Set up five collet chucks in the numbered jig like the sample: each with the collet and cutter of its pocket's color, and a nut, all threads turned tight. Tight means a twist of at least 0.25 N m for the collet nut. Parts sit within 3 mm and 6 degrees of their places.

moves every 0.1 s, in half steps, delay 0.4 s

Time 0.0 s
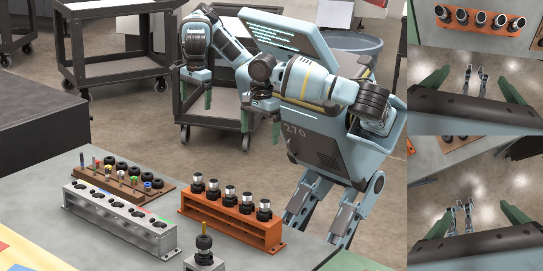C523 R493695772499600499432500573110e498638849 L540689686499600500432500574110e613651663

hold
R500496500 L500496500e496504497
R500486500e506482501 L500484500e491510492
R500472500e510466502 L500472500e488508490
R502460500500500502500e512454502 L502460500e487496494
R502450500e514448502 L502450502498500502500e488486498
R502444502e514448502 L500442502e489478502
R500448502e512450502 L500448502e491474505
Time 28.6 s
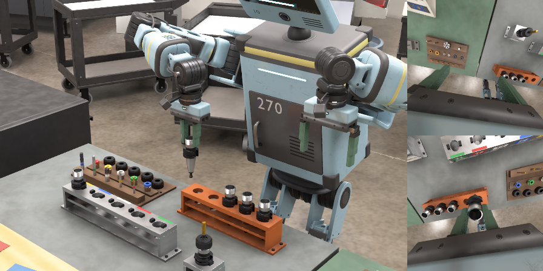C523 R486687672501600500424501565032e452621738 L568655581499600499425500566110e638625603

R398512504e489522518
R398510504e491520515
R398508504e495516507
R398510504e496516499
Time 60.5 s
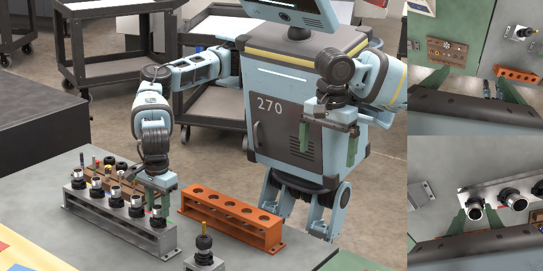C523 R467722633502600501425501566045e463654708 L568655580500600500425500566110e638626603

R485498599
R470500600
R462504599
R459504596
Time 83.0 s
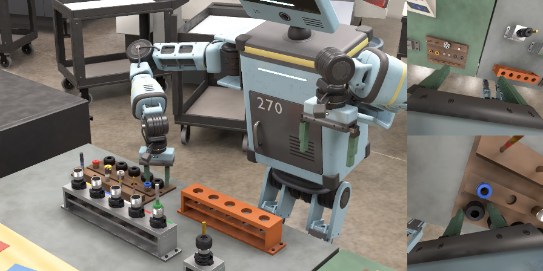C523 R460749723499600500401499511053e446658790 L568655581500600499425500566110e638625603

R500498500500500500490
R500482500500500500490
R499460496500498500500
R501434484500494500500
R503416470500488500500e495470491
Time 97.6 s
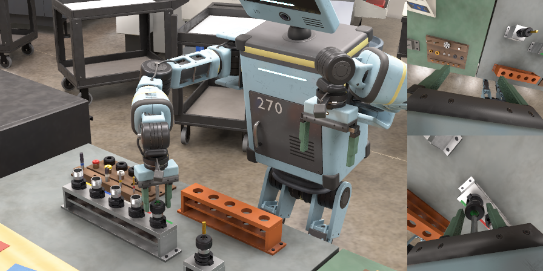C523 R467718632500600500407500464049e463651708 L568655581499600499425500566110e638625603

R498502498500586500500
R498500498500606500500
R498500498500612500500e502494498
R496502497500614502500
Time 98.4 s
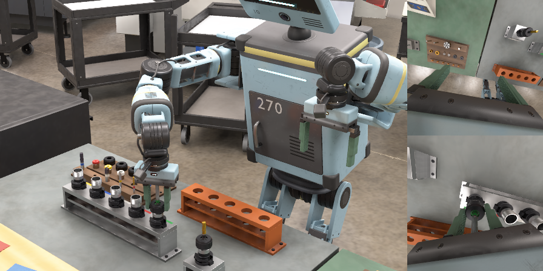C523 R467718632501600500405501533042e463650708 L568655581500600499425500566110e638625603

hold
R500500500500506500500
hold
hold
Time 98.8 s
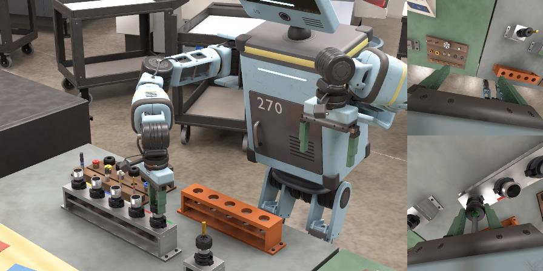C523 R467718632501600499457501590041e463648708 L568655581500600500425500566110e638625603

R500500500500530500500
R500500500500556500500
R498500500500546502500
R500502500500520502500
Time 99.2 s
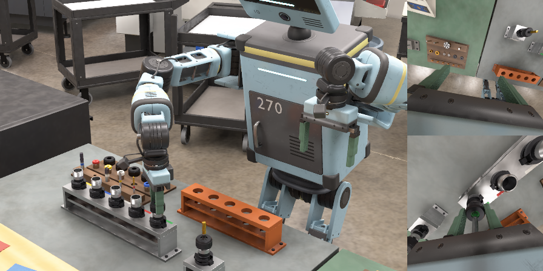C523 R467718632501600500468501595041e463648708 L568655581500600499425500566110e638625603

hold
hold
R500500500500546498500e503494496
R500500500500584500513
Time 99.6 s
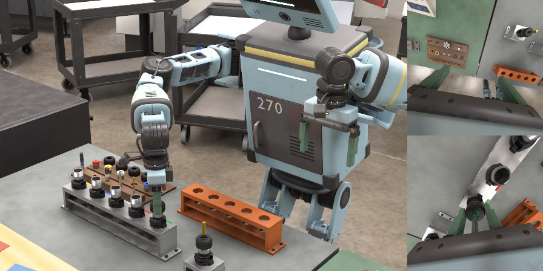C523 R467718632501600499492501600042e463648708 L568655581500600499425500566110e638625603

R500500498500564500500
R500500500502526500500
R500500500
R498500502500500500500
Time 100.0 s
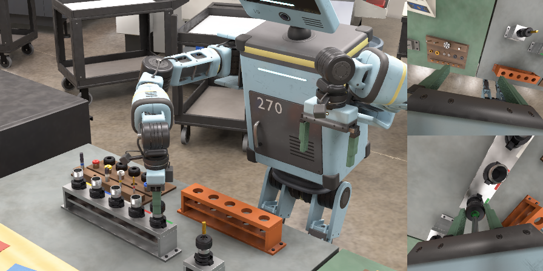C523 R467718632501600499506500600041e463648708 L568655581500600499425500566110e638625603

R483498507
R467494513
R463490514
R465484516500500500485
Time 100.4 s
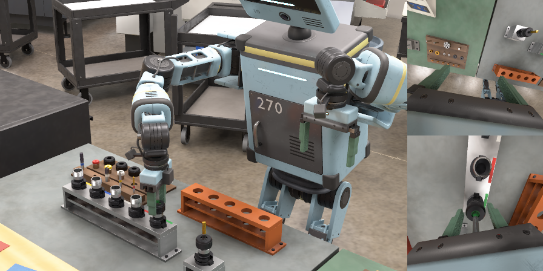C523 R467718632501600500535500594055e464647707 L568655580500600499425500566110e638625604

R460476530500494500500e476480530
R451472550500488500500e465474551
R446480576500482500500e453478573
R447490592500476500500e450486589
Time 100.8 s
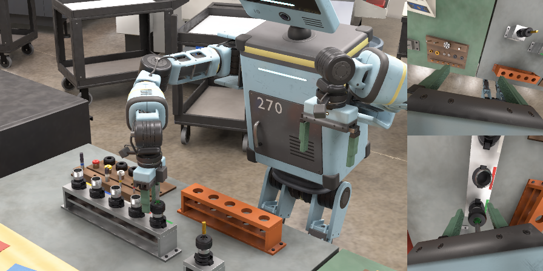C523 R461717634501600500534500594055e462647710 L568655581500600499425500566110e638625604

R452500601500472500500e452492597
R453502604500470500500e460494601
R457506604502470498500e468500600
R458506602502470498500e475502597
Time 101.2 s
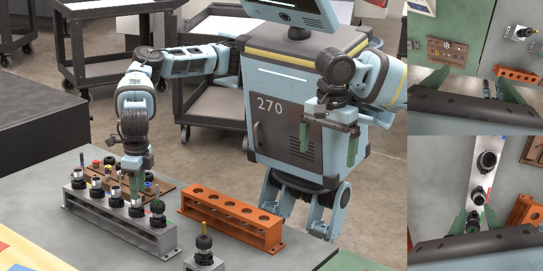C523 R451712645500600499527500596040e454643720 L568655580499600500425500566110e638625603

R458506602502470500500e482502600
R457506604500470500500e489504600
R457504604500470500500
R457508604502470498500
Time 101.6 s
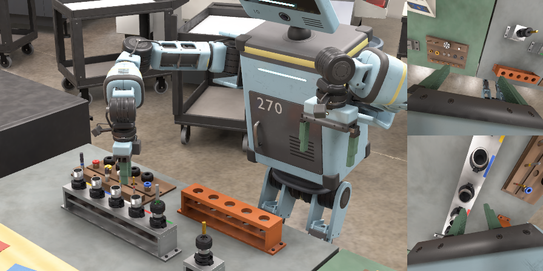C523 R441712667500600499505501600040e445642742 L568655581499600499425500566110e638625603

R457508604502470498500
R458506602500470500500
R458504602500470500500
R458504602500470500500
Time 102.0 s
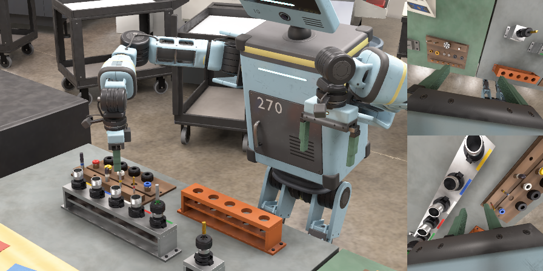C523 R432713689500600499482501598040e442642764 L568654581499600499425500566110e638625604

R456506602502468500500
R458508602502468500500
R457510604500470500500
R458514602500472500500
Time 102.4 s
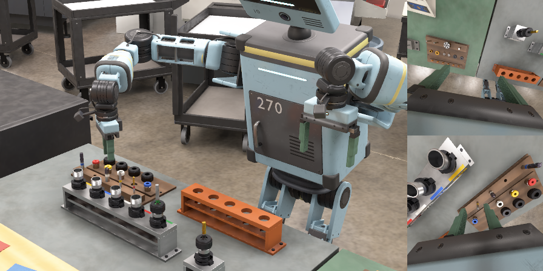C523 R423715711500600499461501592040e445646784 L568655580499600500425500566110e638625603

R459530596502472500500
R464548587502474500500
R472568566500480500500
R482580546500486500500
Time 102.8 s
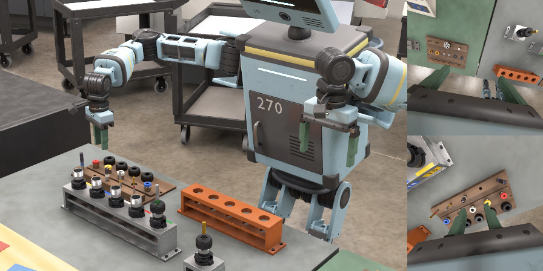C523 R413716734500600499441501580040e451649800 L568655580499600500425500566110e638625604

R490570523
R497548508
R500522500
hold
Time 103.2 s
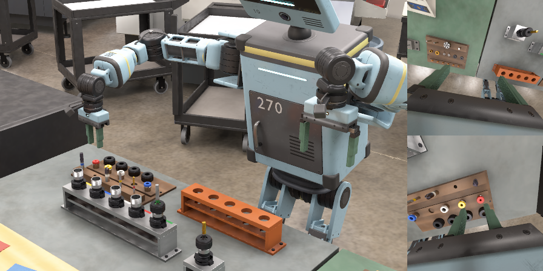C523 R406726752500600499427500568040e455652808 L568655581499600499425500566110e638625604

hold
R500500500
hold
hold
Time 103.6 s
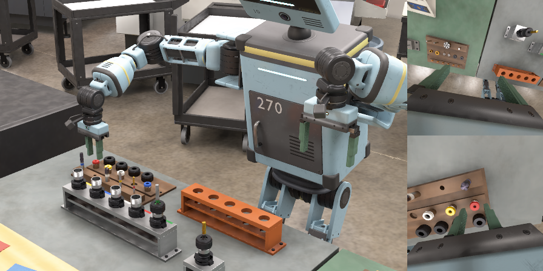C523 R404737755500600500425500566040e454654806 L568655580500600499425500566110e638625604

R500510500
R502520500
R502524500500498500500
R500522500
hold
R500504500
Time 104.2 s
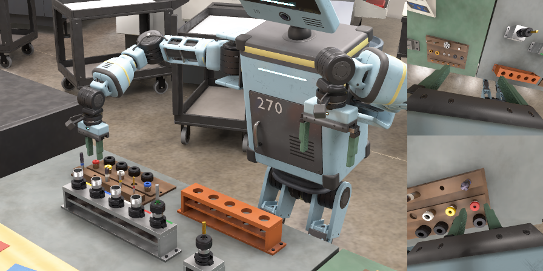C523 R404738755500600500425500566040e454654806 L568655581500600499425500566110e638625604

hold
R500500500500500500461
R500500500
hold
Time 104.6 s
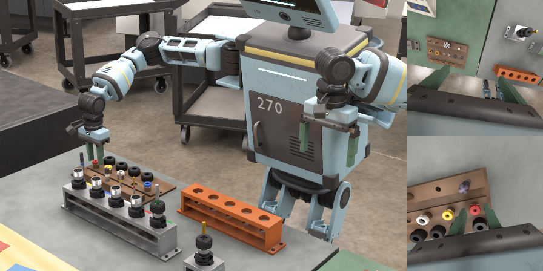C523 R404742755500600500424500566040e453655805 L568655580500600499425500566110e638625604

hold
hold
hold
R500490500
R500472500
